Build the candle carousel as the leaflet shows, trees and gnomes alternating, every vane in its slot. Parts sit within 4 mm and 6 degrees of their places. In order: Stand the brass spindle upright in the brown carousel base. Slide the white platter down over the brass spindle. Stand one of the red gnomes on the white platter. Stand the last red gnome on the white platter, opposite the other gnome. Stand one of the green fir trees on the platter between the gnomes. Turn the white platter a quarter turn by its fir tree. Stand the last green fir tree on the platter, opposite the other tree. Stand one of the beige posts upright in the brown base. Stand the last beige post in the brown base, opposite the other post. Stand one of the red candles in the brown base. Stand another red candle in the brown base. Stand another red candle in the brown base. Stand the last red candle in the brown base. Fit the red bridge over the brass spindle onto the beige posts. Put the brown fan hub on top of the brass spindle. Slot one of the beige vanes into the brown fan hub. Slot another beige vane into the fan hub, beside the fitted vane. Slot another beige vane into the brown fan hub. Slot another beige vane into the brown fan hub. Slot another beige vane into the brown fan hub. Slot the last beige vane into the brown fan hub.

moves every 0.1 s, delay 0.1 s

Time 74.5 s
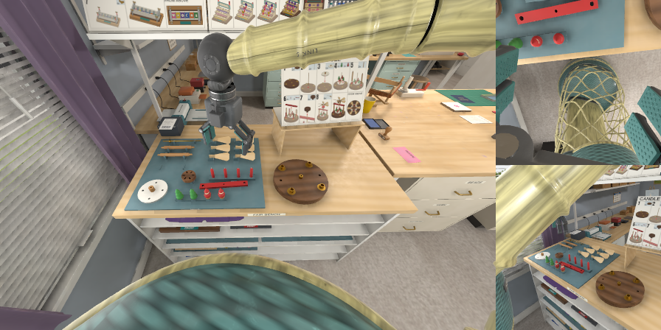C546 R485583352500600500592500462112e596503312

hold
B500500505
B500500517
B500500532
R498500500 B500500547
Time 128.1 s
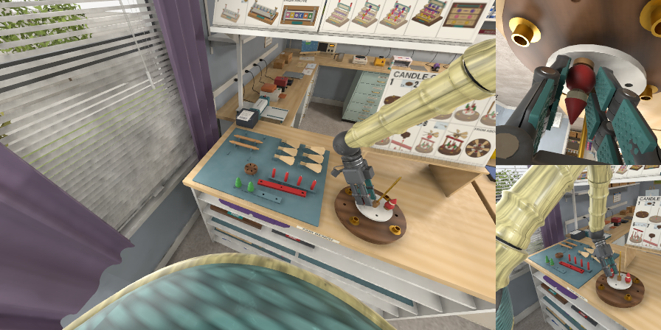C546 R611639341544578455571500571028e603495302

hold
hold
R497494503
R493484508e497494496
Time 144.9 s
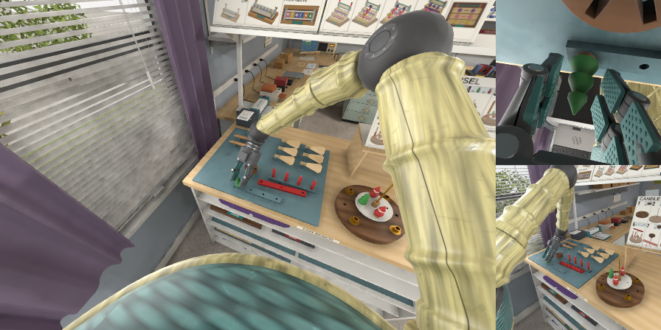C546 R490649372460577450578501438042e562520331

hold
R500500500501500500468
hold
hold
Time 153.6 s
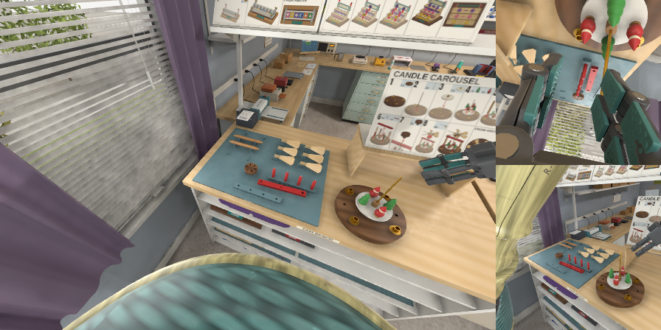C546 R642598341444576533451501413042e637479236

R474480529
R469489529501499501500
R464499528
R461507527
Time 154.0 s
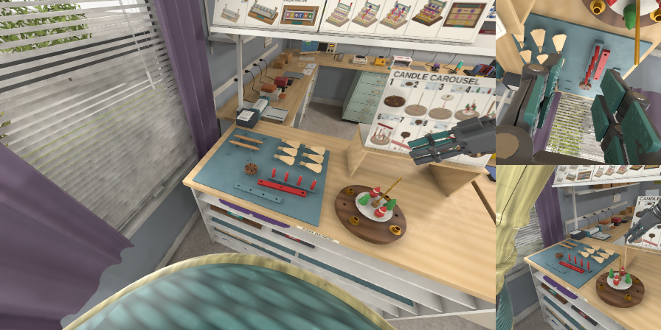C546 R633589351443576532452501412042e631475242

R458512528500499501528
R455516528
R455517529501499500500
R455517528
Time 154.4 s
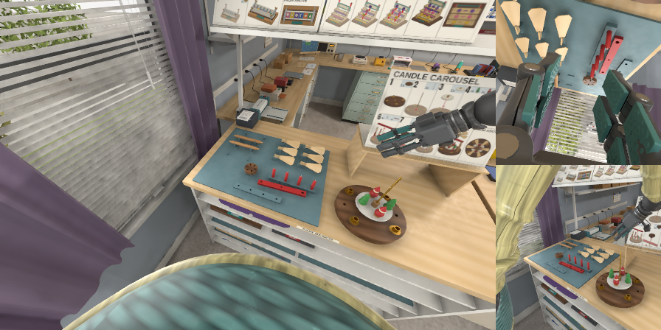C546 R614594365442575531453500412056e626476255

R455518527501499501500
R455518527
R456518528501500501500
R456517528501500501500
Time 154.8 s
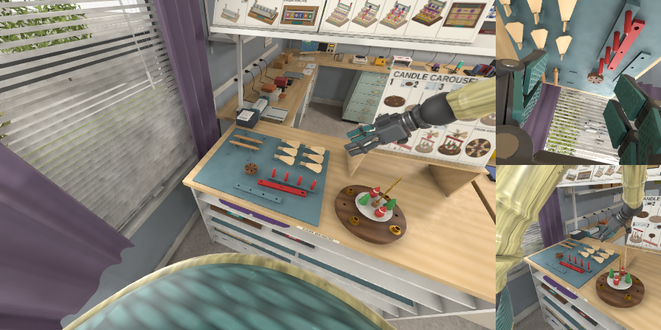C546 R594601377441575530455501411070e621479269

R455518528501499501500
R455518528
R455518528
R455517528501500501500
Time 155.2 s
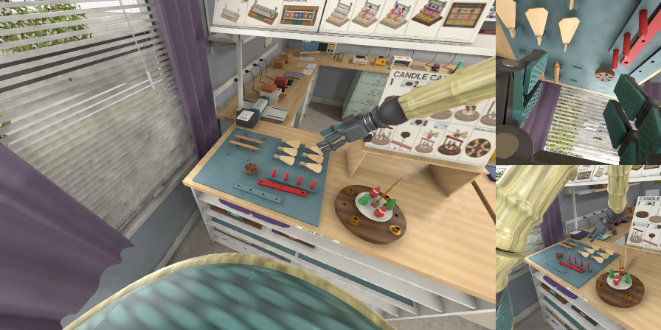C546 R575609389440574530456501410070e615485284

R455518527501499501500
R456518528
R456518528501499501500
R455517529
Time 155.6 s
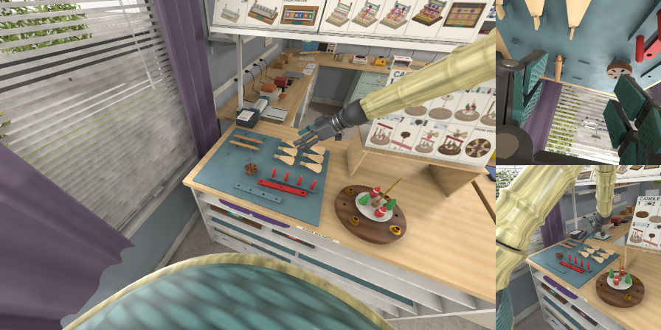C546 R556617401439573529457500410070e606492298

R455518528
R456518528501500501500
R456518528501499501500
R456518528
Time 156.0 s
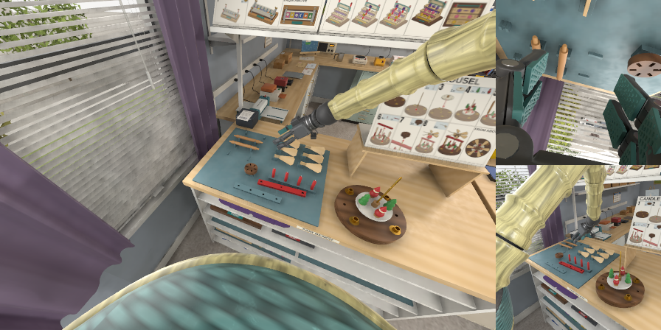C546 R539623412438573529458500409070e595501312

R455519529
R456519529501500501500
R459519528
R463519526501499501500
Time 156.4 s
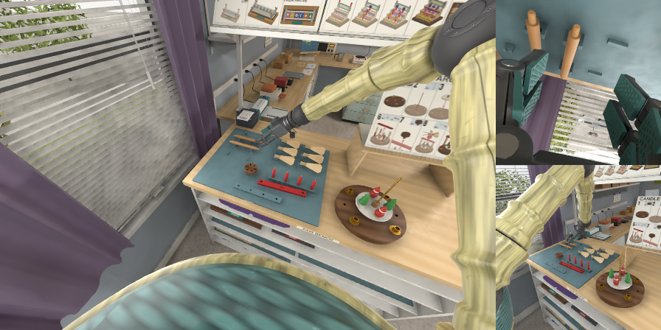C546 R517632426436572528460500409070e582512324

R469516522
R478512516
R488507510
R496503504
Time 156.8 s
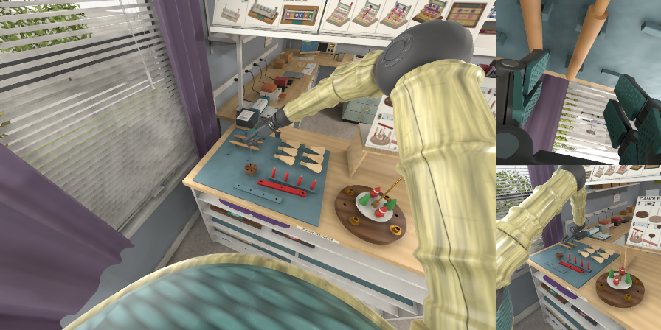C546 R504639435435571527461499408070e570523331

hold
hold
hold
hold
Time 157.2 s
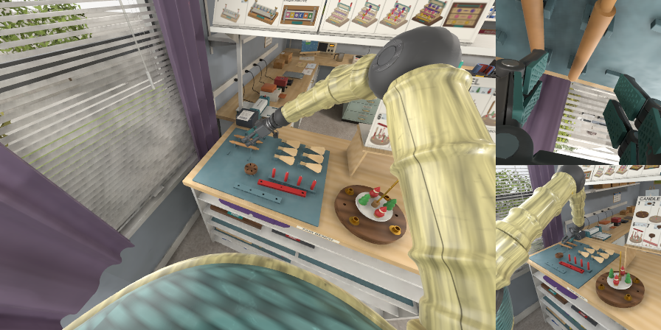C546 R502640437435571528460500408070e569524332

hold
R501499500
R502499500
hold
R500500500
hold
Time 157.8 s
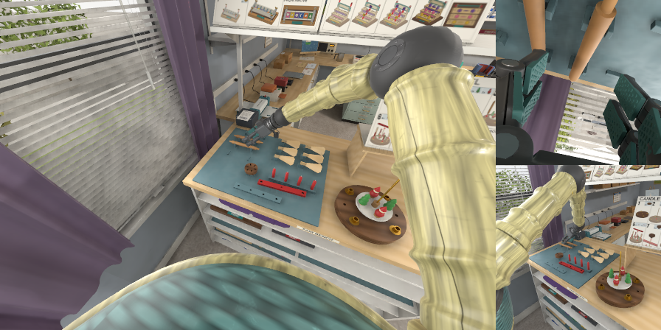C546 R503640437435571528460500408070e570524332

R498501500500500500470
R494507502
R489513504
R486516505
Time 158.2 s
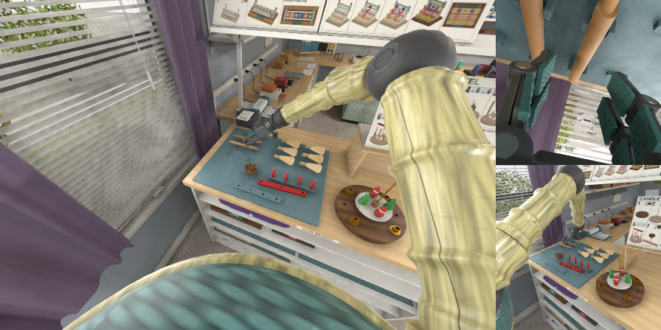C546 R501642438435571528460500408045e569525332

R487516505
R491516503
R495514502
R498510501
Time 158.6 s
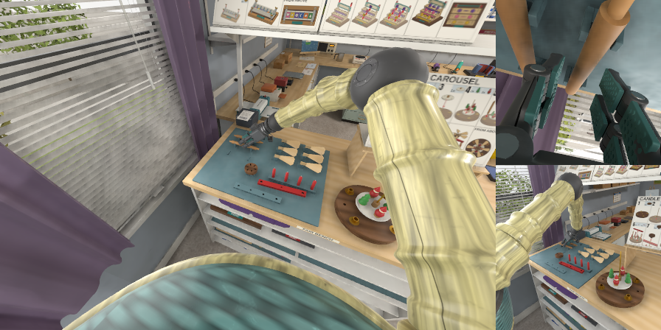C546 R496649439435571528460500408040e565532335

R498506501
hold
hold
R500500499500500500467
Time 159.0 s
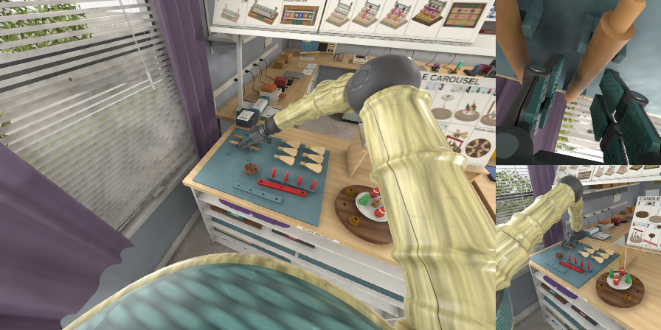C546 R496651440435571528460500408040e565535336

hold
hold
hold
hold
hold
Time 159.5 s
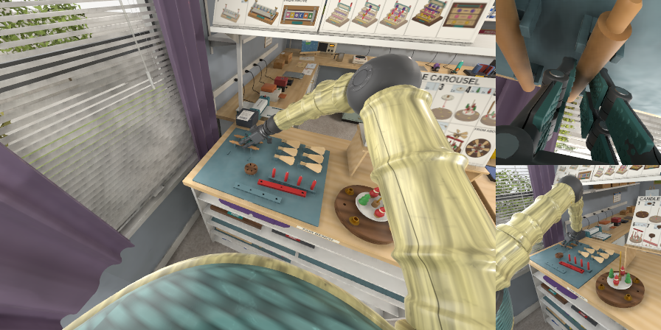C546 R496651440435571528460500408017e565535336

R500489500
R501478499
R508474493500500499500
R515478485499500497500
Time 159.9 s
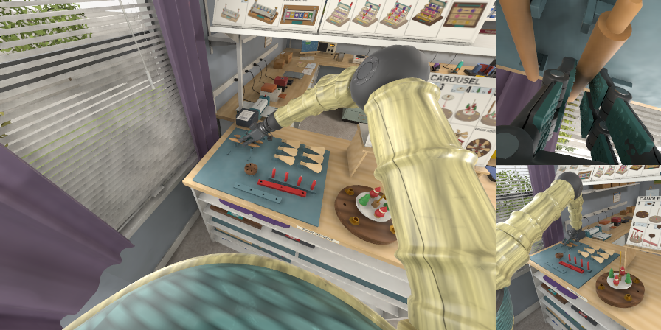C546 R496646439436571528460500408017e565531335

R526479476497501492500
R533479468494501486500
R536478463492501483500e468447474
R537479462491501483500e473453473
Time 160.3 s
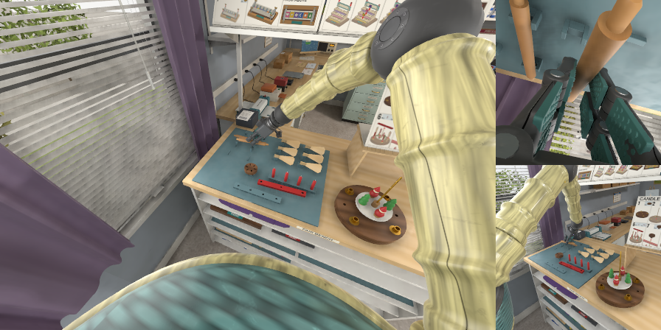C546 R508636428447581525459501409017e563513327

R539480462491501483500e482459474
R539481462491501483500e486464474
R538481462491501482500e488467475
R538481461491501482500e490470475
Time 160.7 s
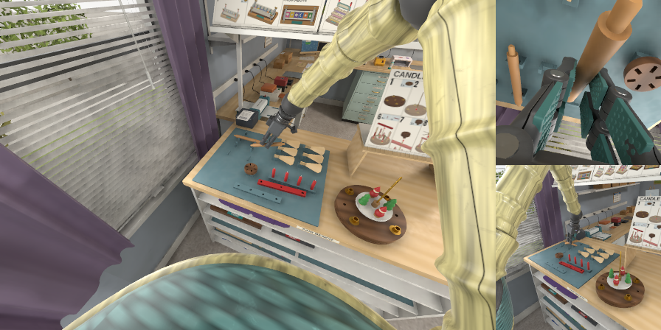C546 R524628411468593516457501410017e556495316

R538481462491501483500e489473476
R539481462491501483500e487476477
R539480462491501483500e491477478
R538480461490502483500e498480479
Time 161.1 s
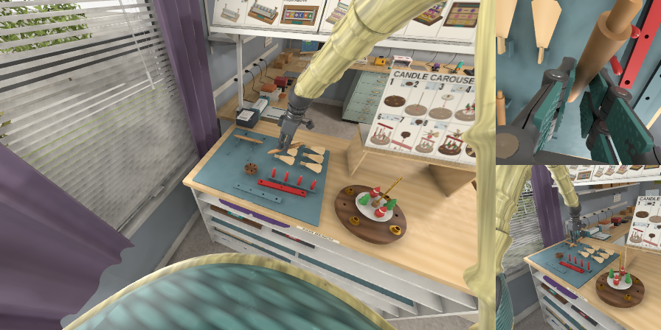C546 R541620395492600505456501410017e552482305

R539480461490502483500e497482480
R540481462491501483500e499484481
R539483462491501483500e503486483
R539485461490502482500e497489486
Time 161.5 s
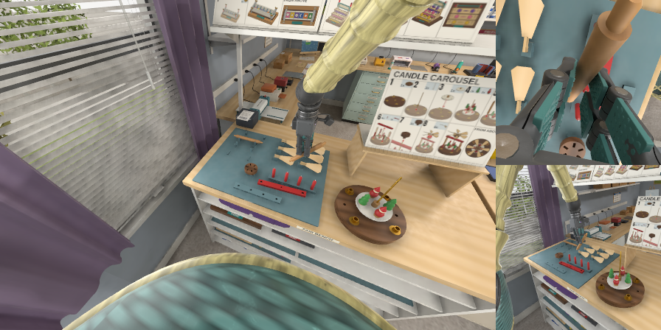C546 R557611378516598493454501411017e553474295

R541489461490502482500e496492489
R541495462491501483500e494496494
R539504465491501485500e499501501
R536511469491502485500e494506509
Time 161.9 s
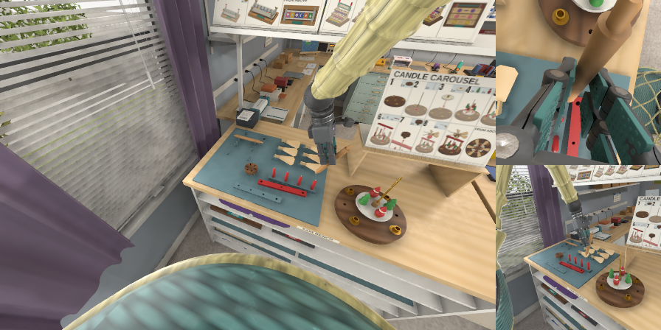C546 R575608362538590480453501412017e552470290

R532520475492502486500e495513517
R527526479493501487500e500518523
R523531483493500487500e507525529
R520534487493501488500e500529532
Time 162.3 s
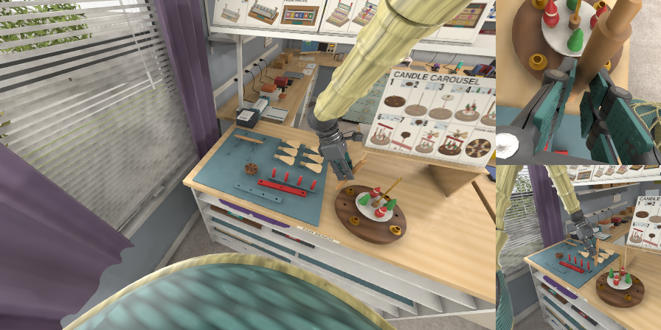C546 R588617351554578469450500413017e553474296

R515530491495501492500e494526527
R509522495498500495500e495517517
R504511497e498508508
hold
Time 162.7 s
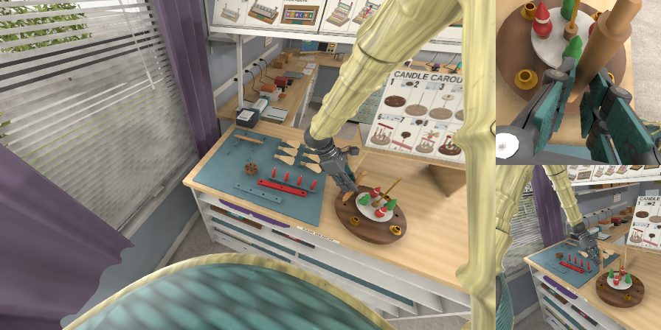C546 R593629347561570464450500414017e553484306

hold
hold
hold
hold
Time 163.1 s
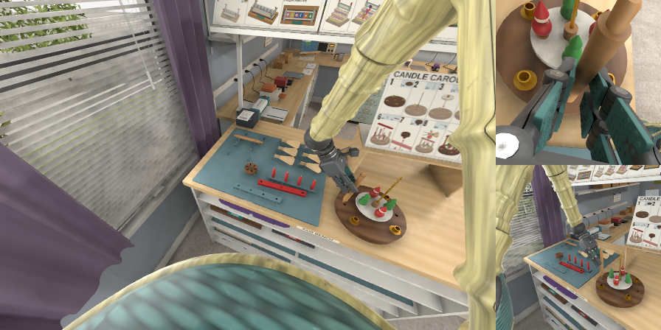C546 R594629347561570465450500414017e552485307

R501501499
R502502498
R503503498
R504503498
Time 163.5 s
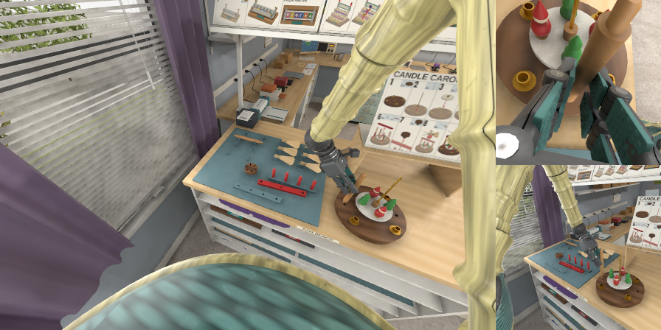C546 R594630347561570465450500414017e552485307

R503504498
R501504499
R500505499
R500505500
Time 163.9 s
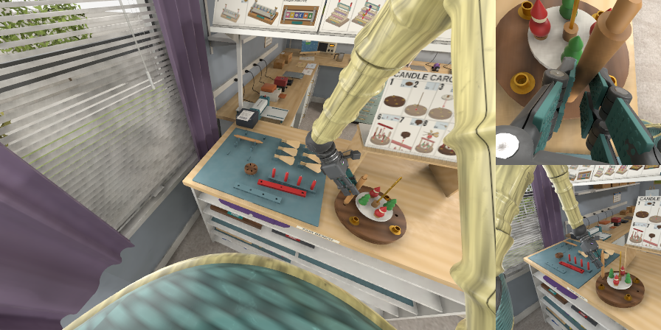C546 R595631346561570465450500414017e552486308

R500505500
R500505500
R500506500
R499505500
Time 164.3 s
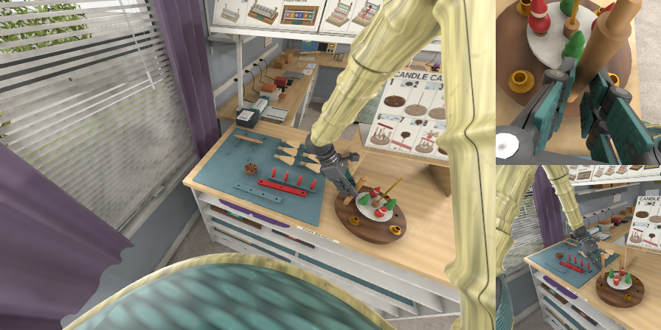C546 R595634346561570464450500414017e552487310

R499505500
R500504500
R500503500
hold
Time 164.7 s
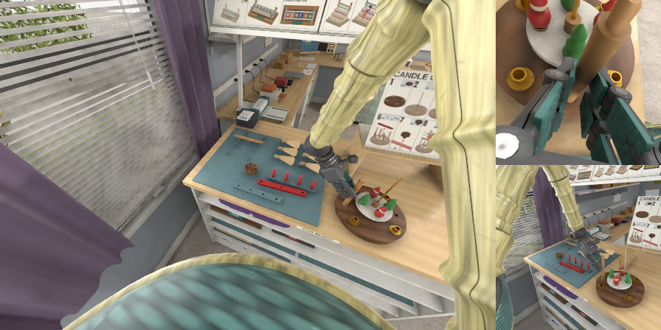C546 R595636346561570465450500414017e551489311

hold
R500500500
hold
hold
hold
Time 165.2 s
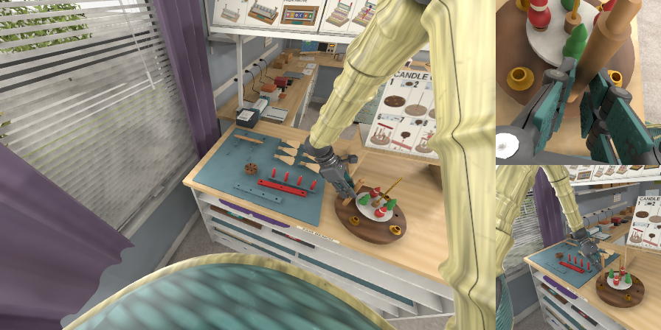C546 R595636346561570464450500414017e551489311

hold
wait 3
R500500500500500500523
hold
hold
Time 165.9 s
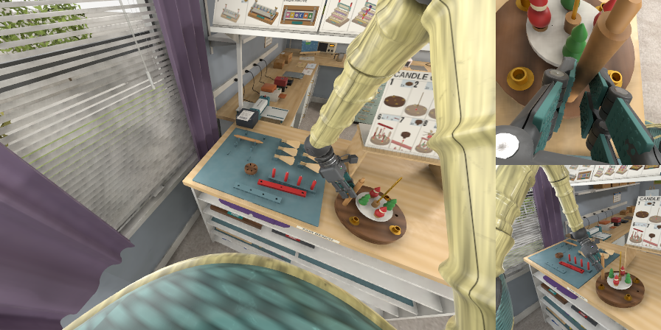C546 R595636346561570464450500414020e551489311

hold
R497498501
R488494506e505498498
R479490512e514497497
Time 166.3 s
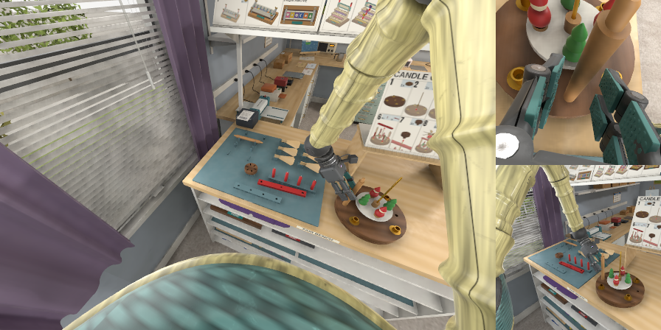C546 R595636347561570464450500414040e551489311

R474486518e508497498
R472485523500500502500e500497498
R470486530503499508500e507495495
R470490535507499513500e520494493
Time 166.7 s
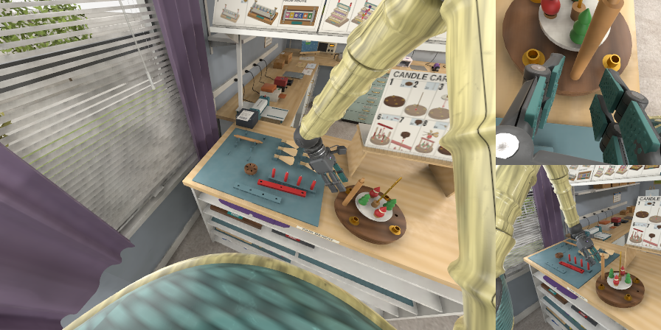C546 R584630354561571465450500413040e554488310

R472494537509499516500e528496495
R471498539510499517500e522499498
R469501540510499517500
R467503540510498517530
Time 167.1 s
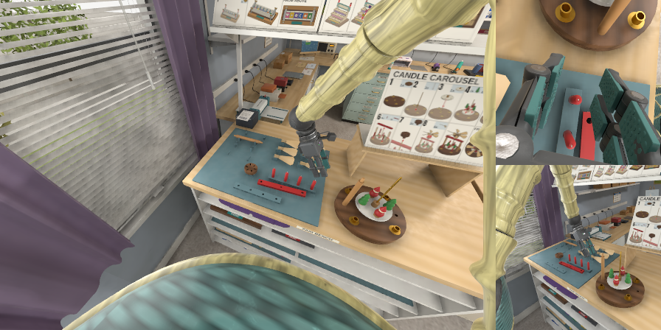C546 R571627370544586475451500413040e562486308

R469504540510498518500e530511505
R470504539510499518500e533515506
R471505539510499518500e532517508
R469505540509498518500e530520510
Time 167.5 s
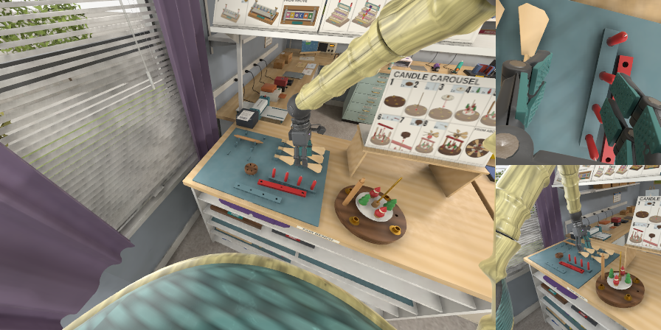C546 R558628387522597488453500412069e573491310

R468505540509498518500e529524511
R469506540510499518500e530528511
R469506540510499518500e529530512
R469505540510499518500e528533513
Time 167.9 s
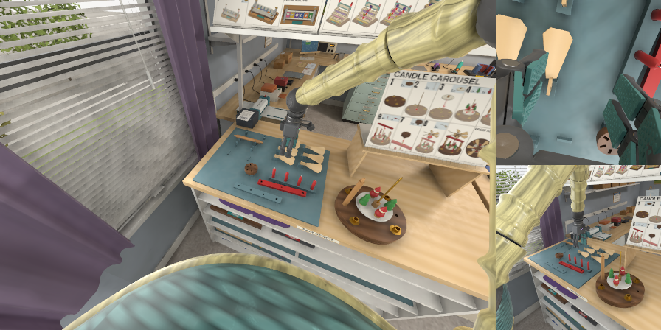C546 R545630404497600501455500411070e585501315

R469506539509499518500e526537514
R469506539509499518500e525542515
R469507539509498518500
R469507539510498519500
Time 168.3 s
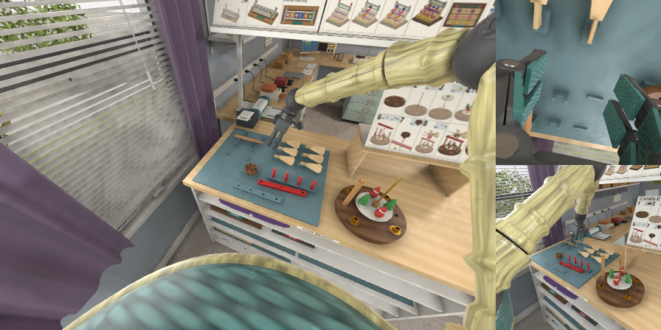C546 R531632422472595513457500410070e594517322

R469508539510499519500
R470509539509499518500e514559514
R471511537508499518500e510564514
R475513533507500516500e504562514
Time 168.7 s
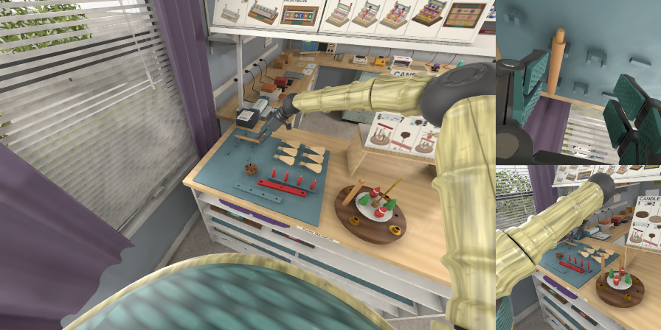C546 R518635438448582523460500408070e600539329

R480512526505500510500
R486510517503500505500
R492505508
hold
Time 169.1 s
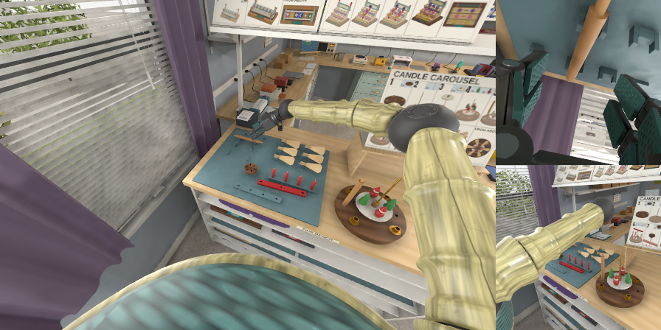C546 R510639450436572527461500408070e598558333

R500500500501501500500
hold
hold
hold
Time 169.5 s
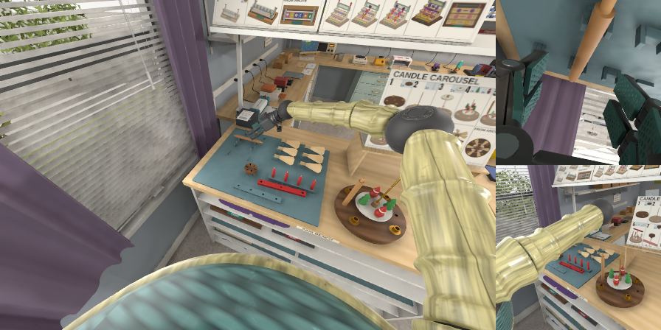C546 R509640451436571529460501408070e598559334

R499501500500500500470
R494507502
R488513504
R486517506
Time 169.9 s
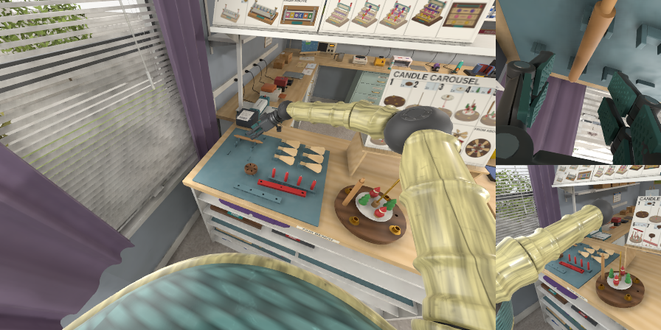C546 R508641451436571529460501408046e597560334

R488516506
R491515503
R494513502
R497510501
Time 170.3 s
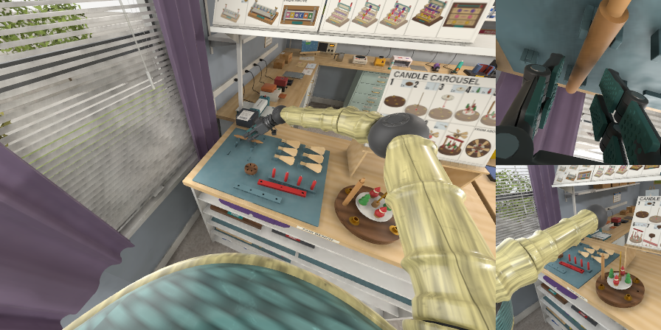C546 R503648453436571528460500408040e591565337

R498507500
R499503500
hold
hold
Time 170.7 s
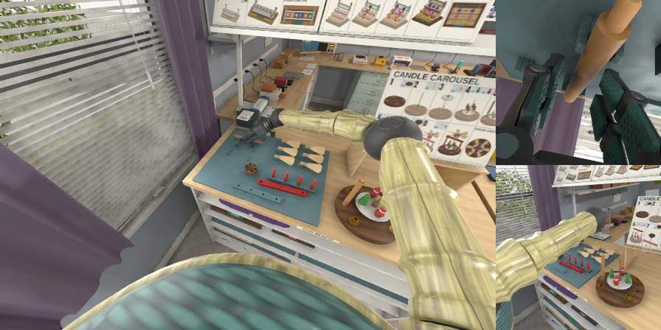C546 R502651453436571528460500408040e590567337

R500500500500500500468
hold
hold
hold
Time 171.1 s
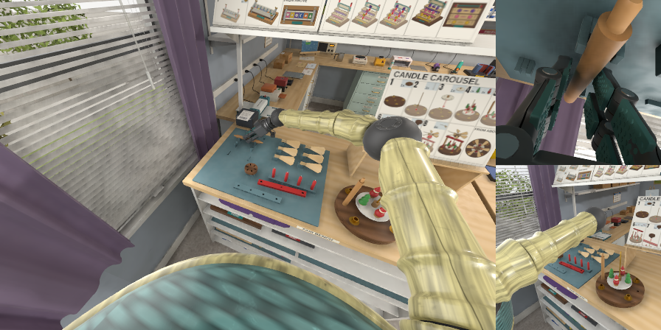C546 R502651453436571528460500408017e590568337

hold
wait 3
R500489500
R501479499e506488497
R507475495500499500500
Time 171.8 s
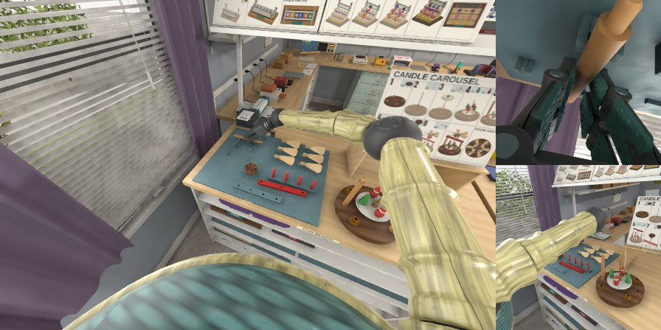C546 R502650453436571528460500408017e590566337

R515478489500498499500
R528479482498494495500
R537481474496489491500
R543482471496487489500e521472487
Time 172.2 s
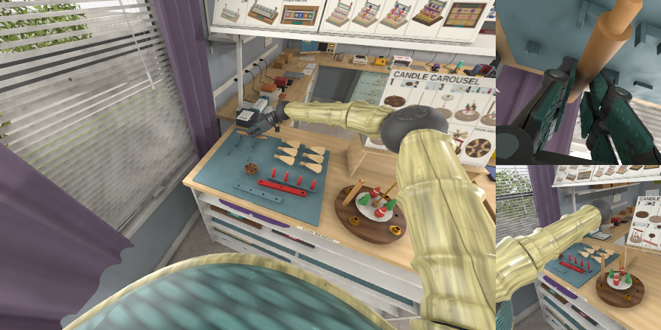C546 R508640449437573526463501407017e597557334

R543484470496486488500e520474486
R544485470496486488500e517472486
R544485469497486488500e516470485
R543485469498486487500e516471483
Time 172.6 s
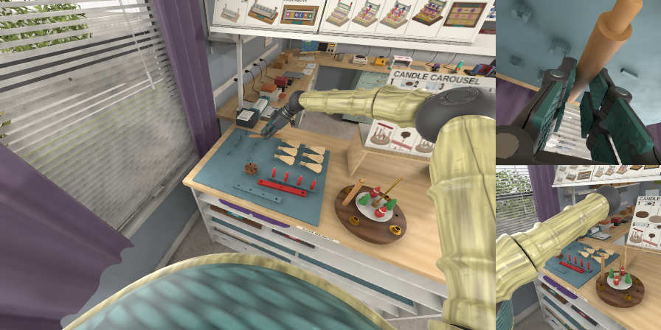C546 R527633436447584511482502402017e606545327

R544485469498487487500e516472482
R545486469498487487500e515471481
R544486469499486488500e514471480
R544486469500486487500e514471479
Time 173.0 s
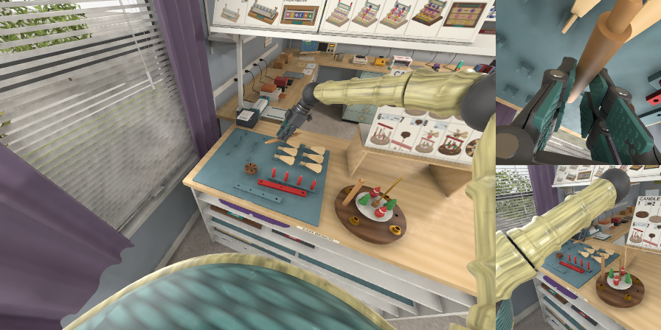C546 R545627423462592501501502400017e614532319

R543485469501487487500e515472477
R544485470501487487500e514471475
R544486470501487488500e514472474
R544486469502487488500e515472471
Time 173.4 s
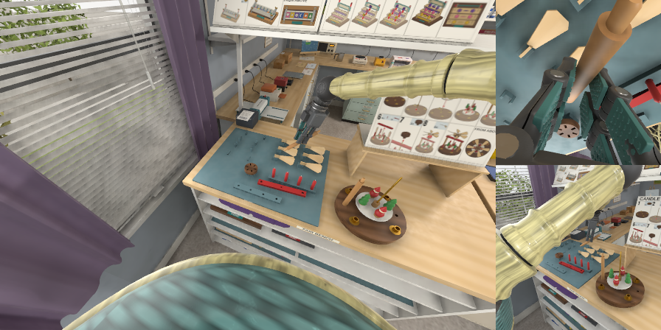C546 R564621409479598498521502402017e621520309

R544486469503487488500e515473469
R544486469504486488500e516474467
R544486469504486488500e516475465
R543486468505487488500e516476463
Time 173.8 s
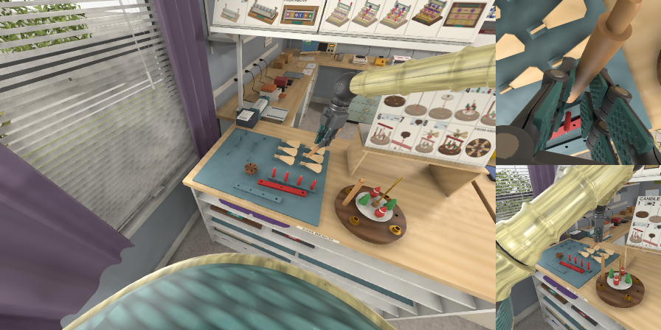C546 R583615396496600501540502408017e628508295

R543487468505487489500e517478460
R543487468506487489500e518481458
R543487468506487490500e520484455
R543487468507487490500e520486452
